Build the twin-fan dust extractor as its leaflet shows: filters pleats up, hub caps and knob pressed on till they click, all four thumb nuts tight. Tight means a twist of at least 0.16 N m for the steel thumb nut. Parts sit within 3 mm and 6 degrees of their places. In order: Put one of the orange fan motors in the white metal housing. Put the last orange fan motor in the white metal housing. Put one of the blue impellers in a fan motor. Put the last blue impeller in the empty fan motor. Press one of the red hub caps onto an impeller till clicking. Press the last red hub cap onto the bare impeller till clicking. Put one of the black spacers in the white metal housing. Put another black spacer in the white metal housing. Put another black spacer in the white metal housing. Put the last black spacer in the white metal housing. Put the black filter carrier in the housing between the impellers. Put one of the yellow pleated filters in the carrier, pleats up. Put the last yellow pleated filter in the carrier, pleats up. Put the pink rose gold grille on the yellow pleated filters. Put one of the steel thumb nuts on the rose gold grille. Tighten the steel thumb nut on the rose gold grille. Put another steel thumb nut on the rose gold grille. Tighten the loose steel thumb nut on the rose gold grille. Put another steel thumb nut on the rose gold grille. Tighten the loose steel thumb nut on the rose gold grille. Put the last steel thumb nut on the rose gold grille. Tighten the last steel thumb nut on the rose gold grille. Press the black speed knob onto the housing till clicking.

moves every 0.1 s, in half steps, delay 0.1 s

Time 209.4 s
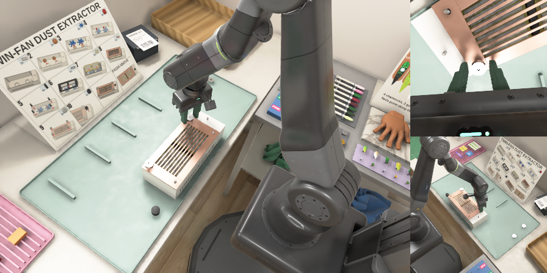C555 R512678390500600500420500441034e537540350

hold
hold
hold
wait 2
R501498498502546501500
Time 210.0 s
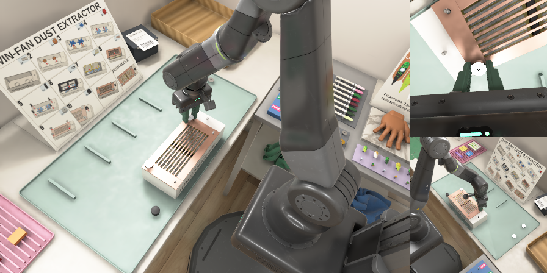C555 R512678390501600500419500441024e537540350

R501498498502592501500
R501498498500608500500
R501498498500608500500
R501498498500608500500
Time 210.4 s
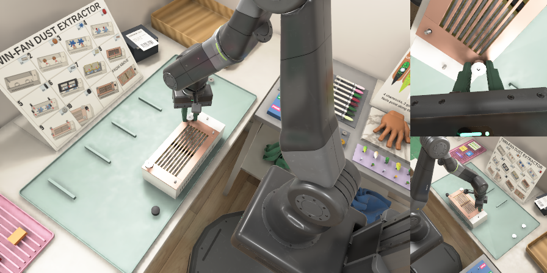C555 R512678390500600500400500491024e537540349

R501498498500604500500
R501498498500578500500
R501498498500552500500
R501498498500540500500
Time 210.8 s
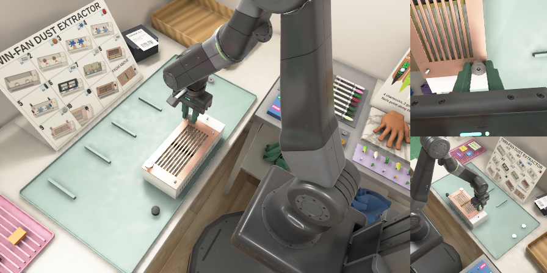C555 R512678390500600500419500559024e537540350

R501498498500536500500
R501498498500534500500
R501498498500540500500
R501498498500566500500
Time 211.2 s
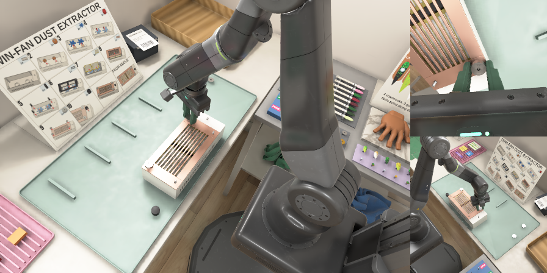C555 R512678390500600500439500579024e537540350

R501498498502594501500
R501498498502606501500
R501498498500608500500
R501498498500608500500
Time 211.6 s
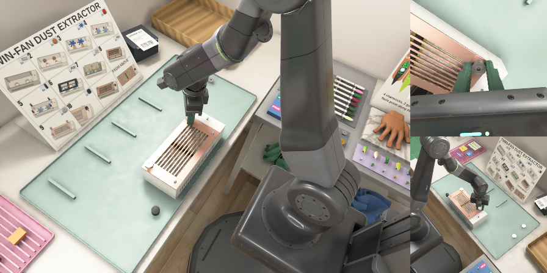C555 R512678390500600500498500600024e537540349

R501498498500610500500
R501498498500610500500
R501498498500604500500
R501498498500578500500
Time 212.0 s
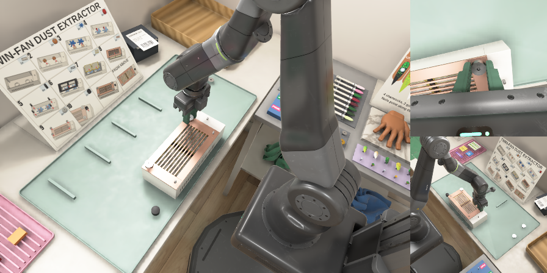C555 R512678390500600500572500570024e537540349

R501498498500480500500
hold
hold
hold
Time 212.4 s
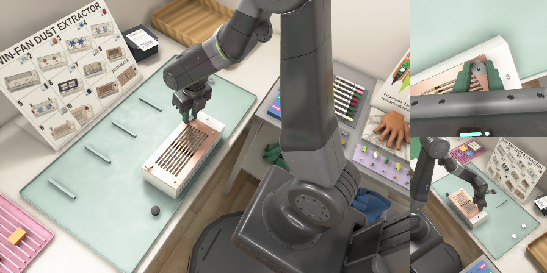C555 R512678390500600500579500562024e537540349

hold
R501500498500518500500
R501500498500538500500
R501500498500546500500
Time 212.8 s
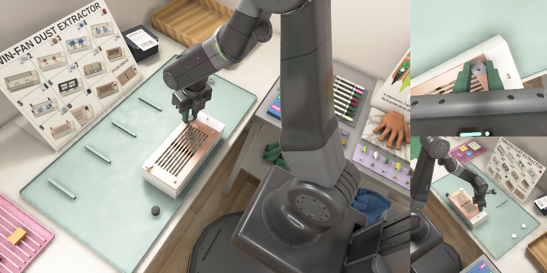C555 R512678390500600500584500555024e537540350

R501498498500544500512
R501498498500528500500
hold
hold
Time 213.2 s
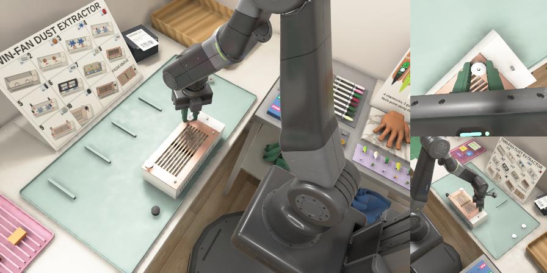C555 R512678390501600500595500532023e537540350

hold
hold
R503500499
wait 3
R501478498
R502460501500496500504
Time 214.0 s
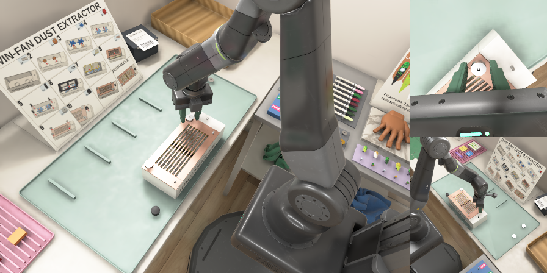C555 R512678390501600500595500532036e537540350

R507454511502484501500
R510458525500472500500
R514472539500468500500
R517488548500466500500
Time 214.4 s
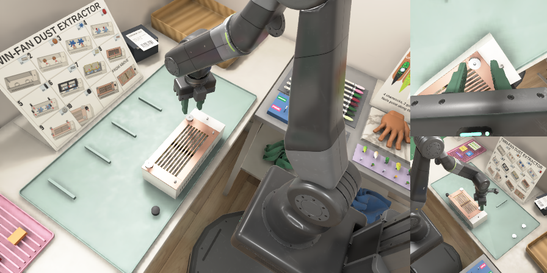C555 R514668394500600500589500546040e543536347

R517500553500466500500
R517506553500466500500
R517508553502466501500
R518508551502466501500
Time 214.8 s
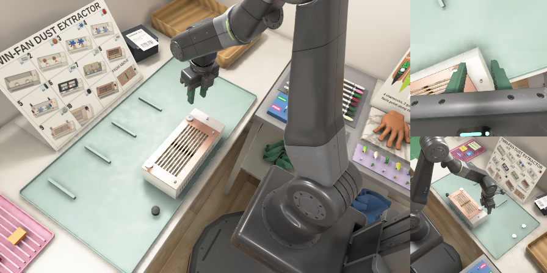C555 R517669406500600500574500567040e544538353

R520510552500466500500
R518510551500466500500
R518512551502466501500
R518512551502466501500
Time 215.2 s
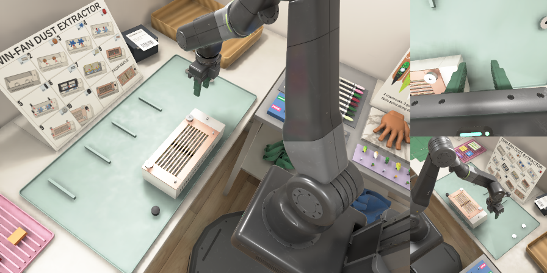C555 R521671417500600500554500584040e544542361

R519514549501466498500
R517512548501466498500
R517512548502466501500
R518512551502466501500
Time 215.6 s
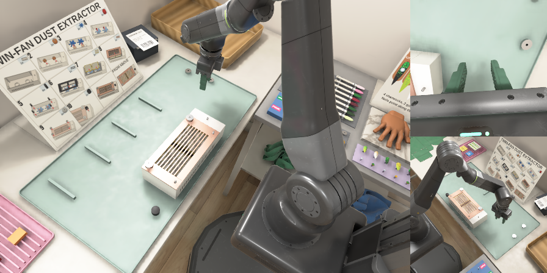C555 R525674429500600500531500595040e545546369

R518514551500466500500
R516514550500466500500
R517514548502466501500
R519512549502466501500
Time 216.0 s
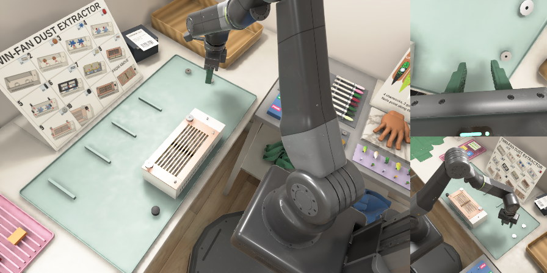C555 R529678440500600500505500600040e546552377

R517512548500466500500
R517512548500466500500
R514512539502466501500
R511508529502470501500
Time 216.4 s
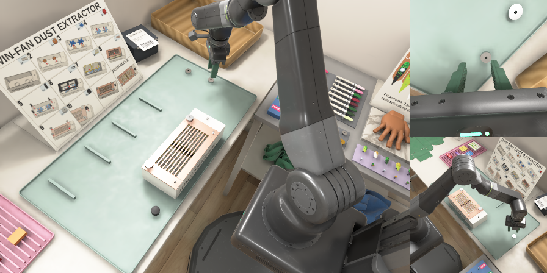C555 R532681451500600500479500598040e547558384

R505502515503482499500
hold
R501498496500498500500
hold
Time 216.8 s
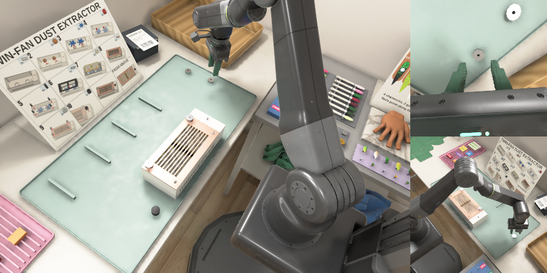C555 R533682454500600500468500595040e547560387

R501498498
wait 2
R499498497
hold
R499498496
hold
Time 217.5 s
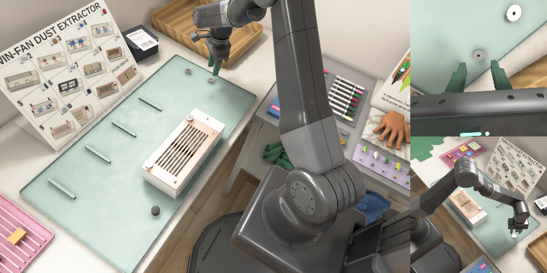C555 R533682454500600500467500594040e547560387

hold
hold
R501516498
R500536500
R500550500
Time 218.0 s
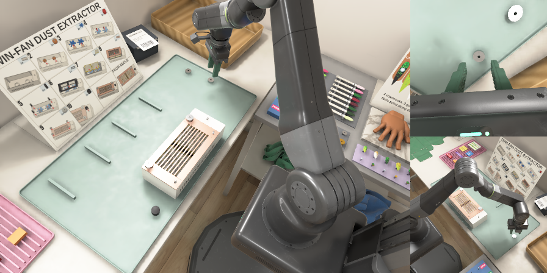C555 R533684454500600500467500594040e547561387

R501552498
R501542496
R501526498
R501512498
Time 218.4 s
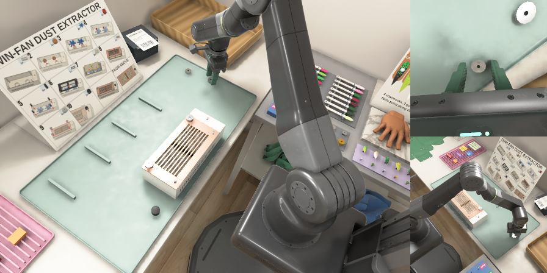C555 R533695454500600500467500595040e545567392

hold
hold
R501498498500500500469
hold
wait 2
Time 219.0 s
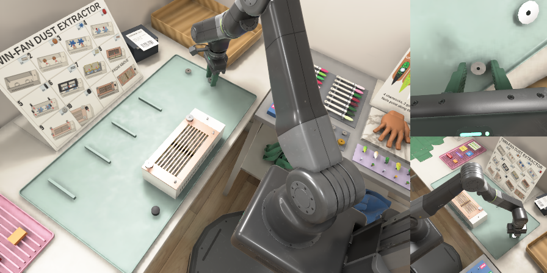C555 R533696454500600500467500595040e545569393

hold
hold
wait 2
R499478496500496500500
R499460491500490500500
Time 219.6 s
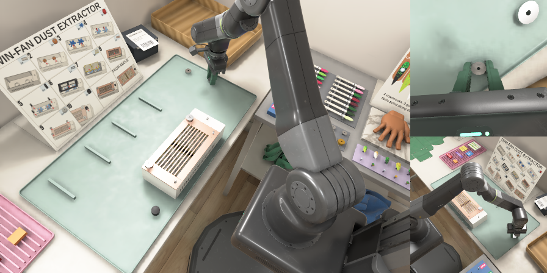C555 R533695454500600500467500594024e545569393

R501452475502480501500
R501458456500472500500
R499464444500468500500
R498472440500466500500
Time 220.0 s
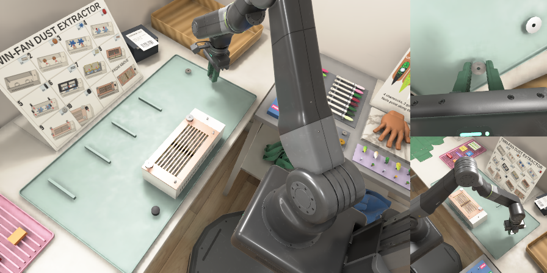C555 R533686448500600500452500588024e546561387

R501474439500466500500
R501474439500466500500
R499474438500466500500
R499474438498466499500
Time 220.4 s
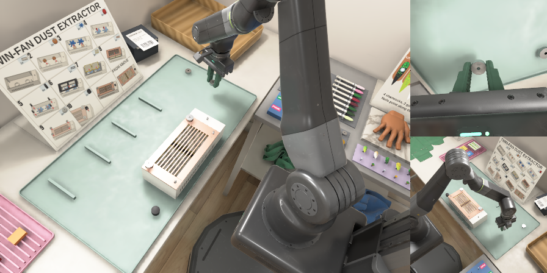C555 R533681435500600501431499572024e547552378

R501474439498466499500
R501474439500468500500
R499474438500468500500
R499474438500466500500
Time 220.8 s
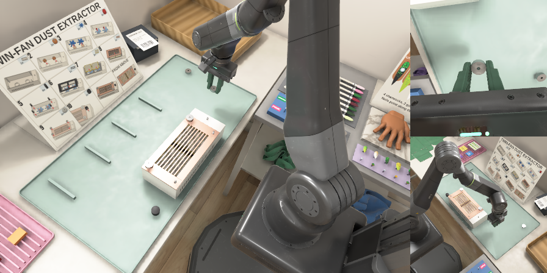C555 R532676422500600500415500552024e548545368

R501474439500466500500
R501474439500466500500
R499478436500466500500
R499484436500468500500
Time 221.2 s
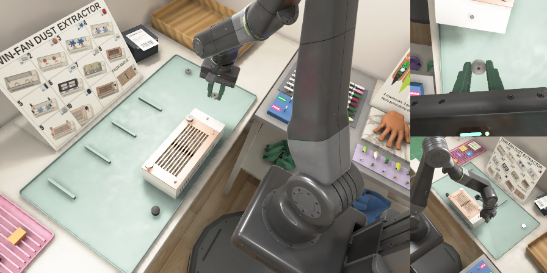C555 R532670409500600501404500529024e550538358

R500490434498468499500
R500492434498466499500
R500492434499466502500
R500492434499466502500
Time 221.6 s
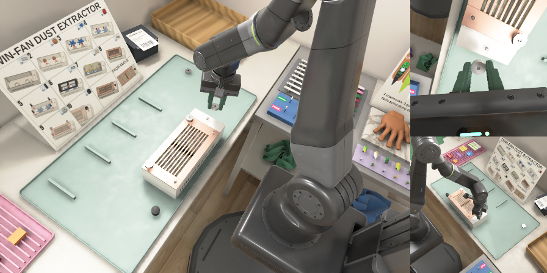C555 R532668395500600500400500503024e552533348

R499492436500466500500
R500494441500466500500
R500496451500468500500
R500496464498470499500
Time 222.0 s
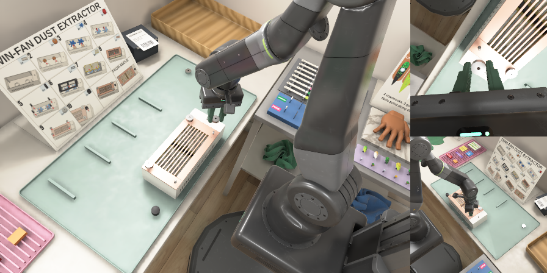C555 R531667382500600501403500478024e554530339

R500496481498480499500
hold
hold
R500500500
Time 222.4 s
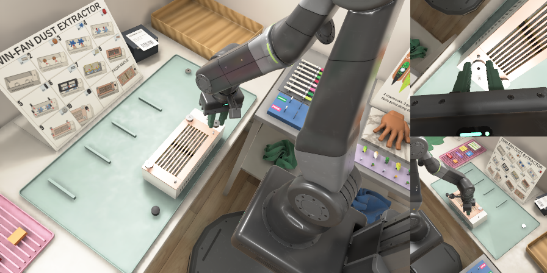C555 R531667378500600500406500466024e555529337

hold
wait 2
R500500500
hold
hold
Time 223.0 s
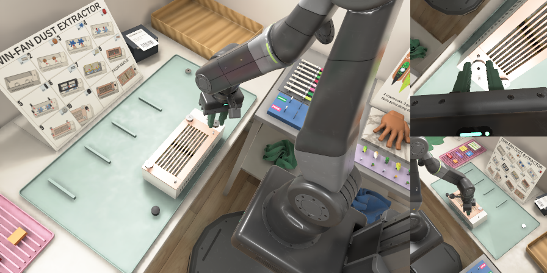C555 R531667378500600500406500467024e555529337

hold
R503514499
R503530499
R502538501
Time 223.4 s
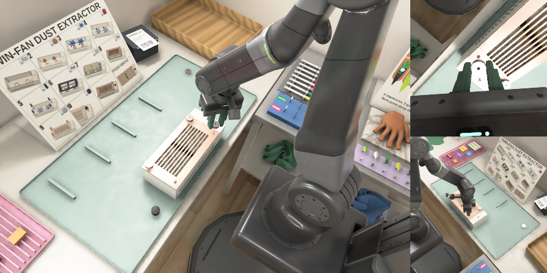C555 R532669378500600500406500467024e554529338

R500538500
R501532498
R501522498
hold
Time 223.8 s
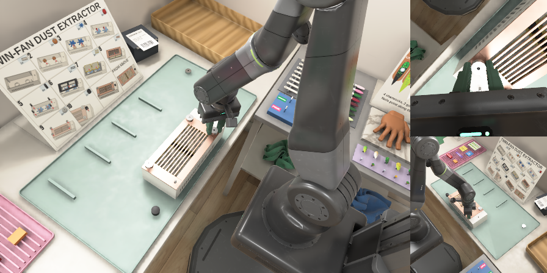C555 R531677378500600500406500467024e547533344

hold
R501502498502544501500
R501502498502588501500
R501502498499602502500
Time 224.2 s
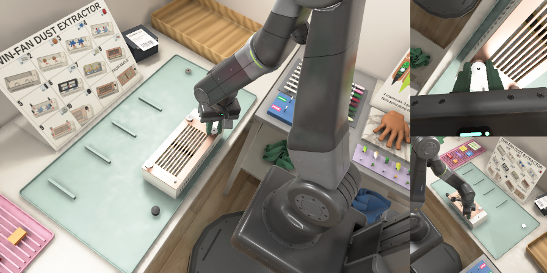C555 R531677379500600501401500488024e546534344

R501502498499604502500
R501502498500606500500
R501502498500606500500
R501502498500606500500
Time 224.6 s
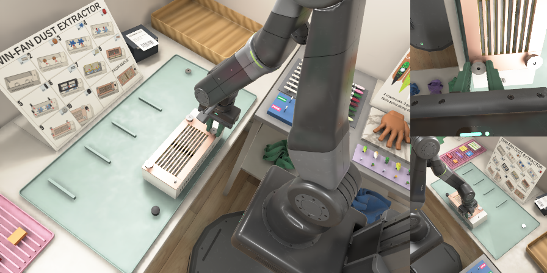C555 R532677378500600500421500561024e546534344

R501502498500604500500
R501502498500604500500
R500502500499606502500
R500502500499606502500
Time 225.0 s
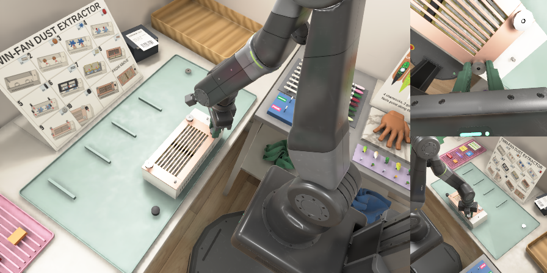C555 R532677378500600500487500599024e546534344

R500502500500606500500
R500502500500606500500
R500502500500604500500
R500502500500604500500
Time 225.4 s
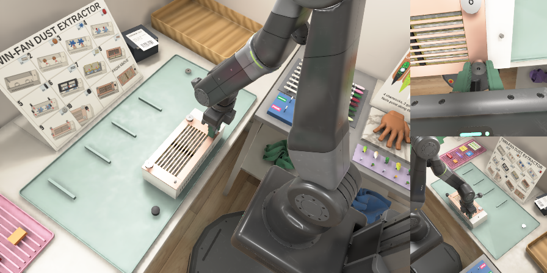C555 R532677378500600500562500579024e546534344

R500502500500606500500
R500502500500606500500
R500502500499606502500
R500502500499606502500
